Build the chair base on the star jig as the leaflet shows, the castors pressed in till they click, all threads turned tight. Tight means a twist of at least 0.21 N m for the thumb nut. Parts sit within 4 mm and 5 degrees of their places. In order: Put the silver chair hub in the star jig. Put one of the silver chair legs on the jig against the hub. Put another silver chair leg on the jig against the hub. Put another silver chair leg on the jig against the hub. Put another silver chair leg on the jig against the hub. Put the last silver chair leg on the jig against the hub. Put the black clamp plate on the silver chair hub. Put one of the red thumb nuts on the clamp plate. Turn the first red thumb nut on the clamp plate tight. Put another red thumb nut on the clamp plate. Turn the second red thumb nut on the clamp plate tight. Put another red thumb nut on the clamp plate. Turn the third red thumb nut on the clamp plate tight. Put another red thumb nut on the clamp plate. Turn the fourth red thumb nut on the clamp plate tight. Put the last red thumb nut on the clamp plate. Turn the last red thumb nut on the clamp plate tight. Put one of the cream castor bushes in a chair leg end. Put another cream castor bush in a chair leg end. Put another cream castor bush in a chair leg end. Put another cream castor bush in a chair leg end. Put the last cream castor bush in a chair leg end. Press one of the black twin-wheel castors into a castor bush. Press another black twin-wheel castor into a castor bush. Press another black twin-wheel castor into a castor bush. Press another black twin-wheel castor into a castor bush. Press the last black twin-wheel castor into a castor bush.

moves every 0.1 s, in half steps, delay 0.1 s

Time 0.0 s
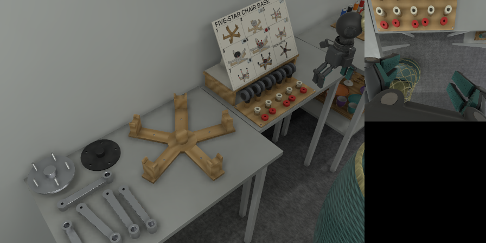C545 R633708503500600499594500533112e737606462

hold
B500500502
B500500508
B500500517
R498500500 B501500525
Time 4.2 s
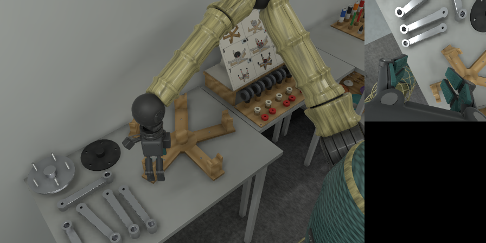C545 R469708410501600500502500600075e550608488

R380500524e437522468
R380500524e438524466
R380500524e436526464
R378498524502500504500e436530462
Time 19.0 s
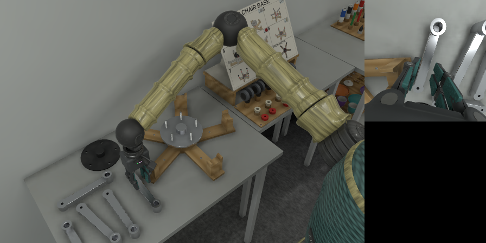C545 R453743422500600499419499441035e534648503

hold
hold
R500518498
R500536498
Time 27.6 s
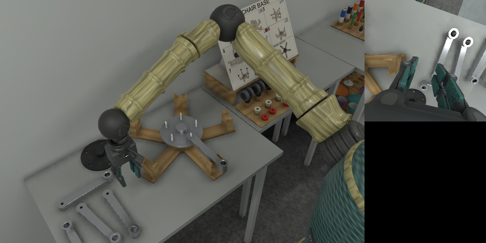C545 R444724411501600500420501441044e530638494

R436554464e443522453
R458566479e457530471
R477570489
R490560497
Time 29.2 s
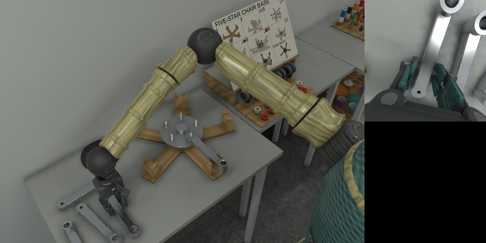C545 R432755404500600500420500439044e512650482

hold
hold
R500500500500500500475
R500500500
hold
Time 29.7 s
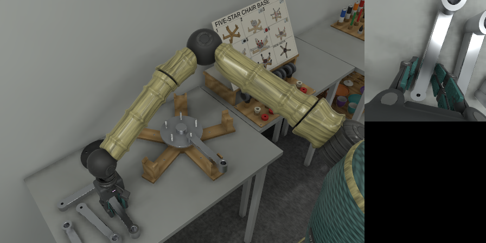C545 R432756404500600500420500439044e511651482

hold
hold
hold
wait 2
R500476500
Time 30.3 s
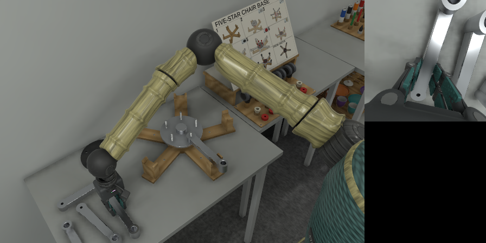C545 R432756404500600500420500439029e512651482

R502450500e511482505
R502424498e519472508
R504408500e521464507
R511394511500508500500e533456514
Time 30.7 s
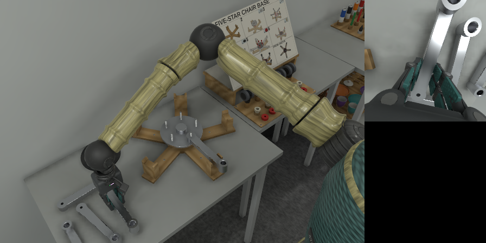C545 R432744404500600500420499439029e514647483

R527394525500520498500e547454528
R550416550500538498500e565462548
R570448573500552498500e581474566
R580476586498562500500e592490577
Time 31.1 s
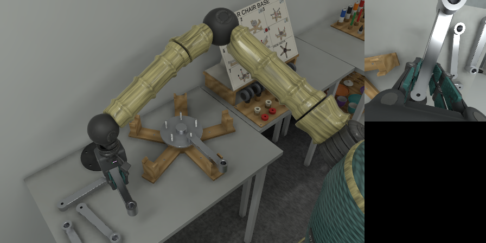C545 R440725412499600500410499457029e524638489

R584490587498564498500e594500576
R586498587500564498500e596510574
R584500587500564498500e598518572
R586500591498564498500e604530573
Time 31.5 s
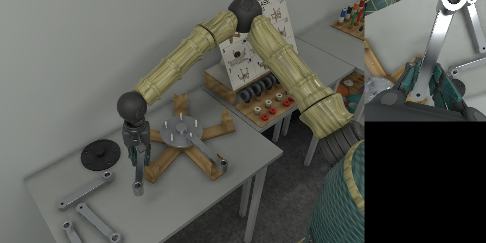C545 R458723431499600500400499504029e545637506

R586498589498564498500e605538567
R575500577500556498500e594542557
R561502562500546498500e577546545
R541510541500532498500
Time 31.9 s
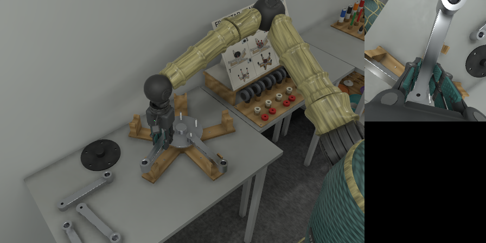C545 R475723449499600499412499547029e568645521

R523516523500518498500
R509510509502508498500
R502502500
hold
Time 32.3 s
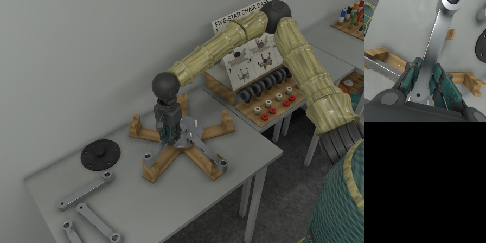C545 R480725454500600500418500557029e576651525

hold
R484500496498500502500
R468500494496500502500
R466500494
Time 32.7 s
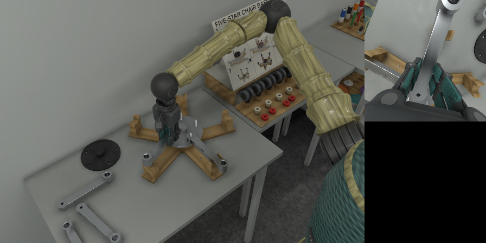C545 R478726454500600499418500557029e575650525

R472500495
R484502496
R496506498
R500512500
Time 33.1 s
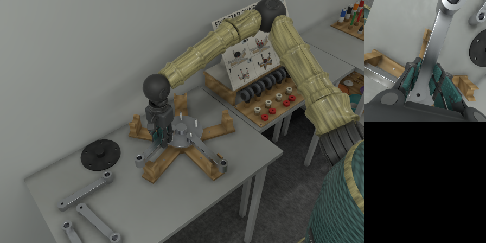C545 R473727453500600499418501557029e570647522

R500516498
R500512498
hold
hold
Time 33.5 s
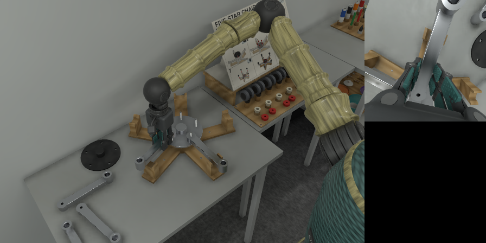C545 R473730453499600499418500557029e569648522

hold
R500514500
R500528500e496516504
R500530498
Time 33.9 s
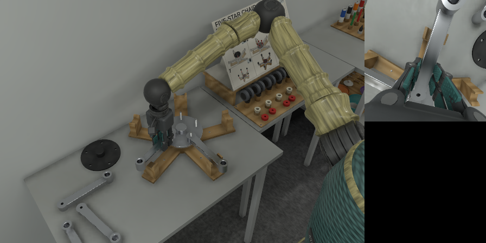C545 R473732453500600499418500557029e569648522

R500524498498500502500
R500518498
R502514498
hold
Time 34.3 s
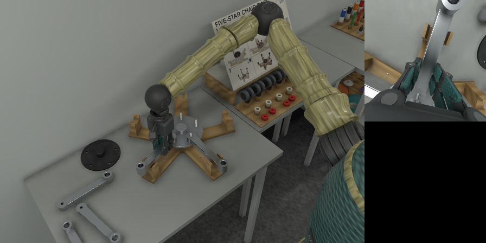C545 R473738453499600498418500557029e568651523

hold
hold
R500500500500500500514
hold
hold
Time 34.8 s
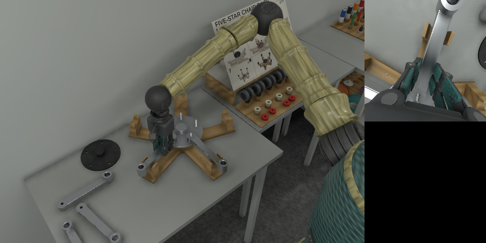C545 R473738453499600499418500557034e568651523

R500500498
hold
hold
hold
R500478498
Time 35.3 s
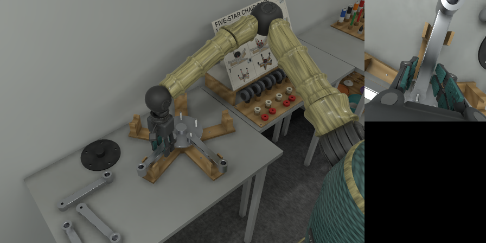C545 R473738453499600498418500557044e568651523

R500454498500498500500
R493436491500494500500
R482432478500486500500e486472484
R455450452502470500500e450460466
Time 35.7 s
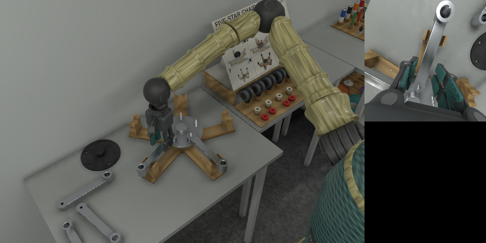C545 R471728452499600498416500554044e569648522

R432478429502454500500e414454445
R419494418502446500500e399460434
R419498416502442500500e401472432
R421498416500442502500e406482430
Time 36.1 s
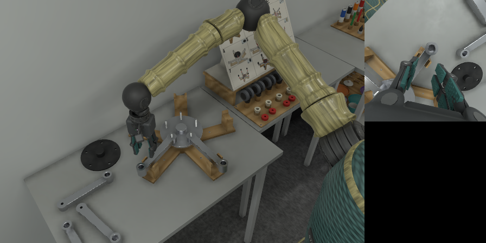C545 R457723437500600499402500522044e553639511

R419500416500444502500e408490429
R419500416500444502500e412498429
R418500414500442502500e412502425
R419500416500444502500e418506424
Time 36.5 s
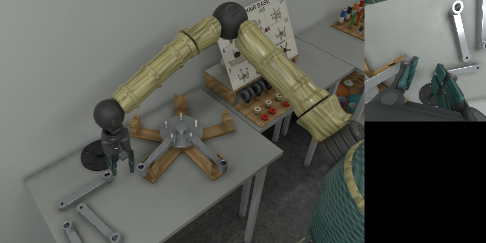C545 R439723419500600499402500479044e532636495

R419502416502444502500e421514422
R423510422502446502500
R428520427500450502500
R441538441500460502500
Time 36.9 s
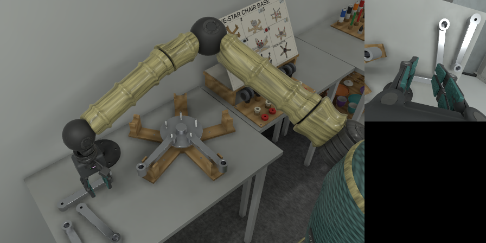C545 R420725399501600500422501438044e511640474

R455554456500470502500
R473566475500480502500e469542476
R485568488500490502500e479540491
R494556497500496502500e488528499
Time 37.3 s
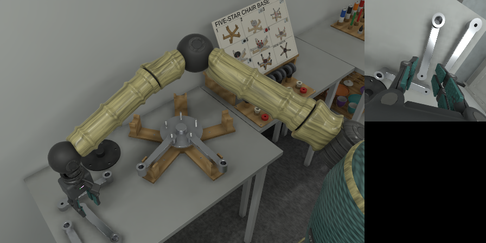C545 R414736393501600500433501426044e504646467

R498538500e494518501
R500520500
hold
hold
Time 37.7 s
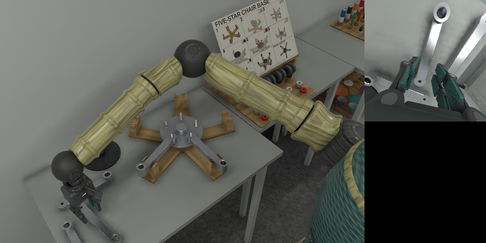C545 R413744393500600500433500425044e502651466

hold
R502518500
R502536500500498502500
R502544500
R500540500500498500500
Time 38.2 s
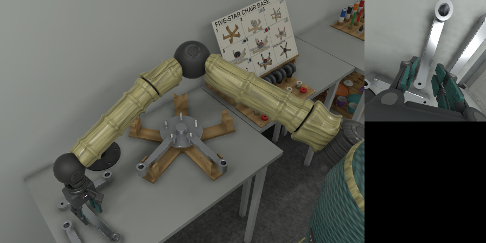C545 R413748393500600500434500425044e501652467

R500534500
R500528500e496518502
R500516500
hold
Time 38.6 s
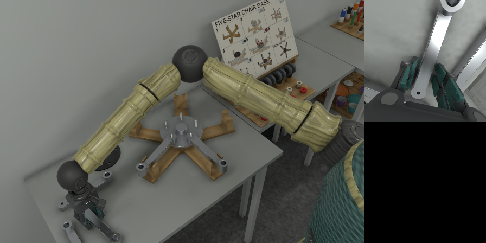C545 R413755393500600500435500424044e500656466

hold
R500500498500500500476
hold
hold
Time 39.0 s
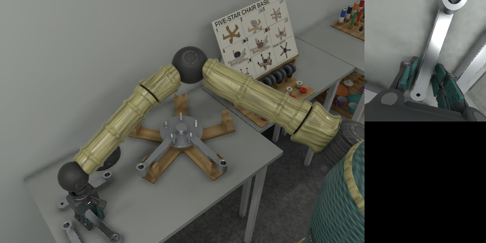C545 R413756393500600500435500424040e500657466

hold
hold
hold
R500478500
R500454500
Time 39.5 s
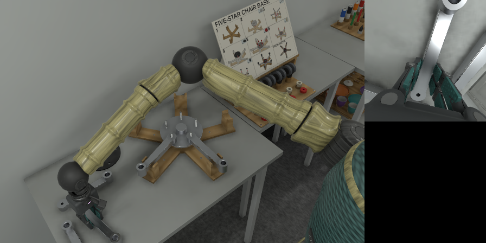C545 R413756393500600500435500424029e500657466

R502428498e513468506
R504416500500502500500e515466508
R507402509500510500500e523458513
R516398522500520498500e532450520
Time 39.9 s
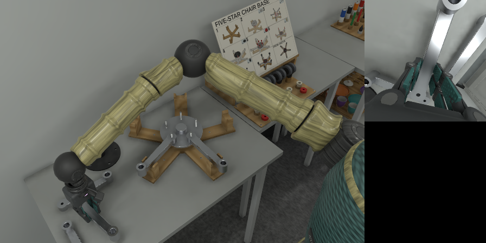C545 R413743393499600500434499425029e502650467

R531410546500542498500e546450538
R542436569498564500500e558456555
R548468584498574500500e563468564
R550488586498578498500e559478561
